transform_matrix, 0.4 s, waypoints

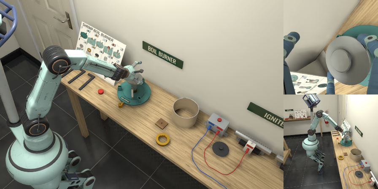R 616 -30 173, 70 21 -68, -65 -19 -73, 121, tips 0 -75 147, 58 33 146, -55 32 147. Base. Camera -105 -920 1330, 42 49 -76, 76 -66 0
matrix: 0.288 -0.651 0.702 0.616 -0.958 -0.194 0.213 -0.030 -0.003 -0.734 -0.679 0.173; gripper: 0.121; thumb: 0.000 -0.075 0.147; index: 0.058 0.033 0.146; middle: -0.055 0.032 0.147
base: 0.000 0.000 0.000

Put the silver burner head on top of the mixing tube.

matrix: 0.301 -0.654 0.694 0.615 -0.954 -0.198 0.227 -0.027 -0.011 -0.730 -0.683 0.165; gripper: 0.106; thumb: 0.000 -0.076 0.146; index: 0.029 0.024 0.146; middle: -0.027 0.025 0.146
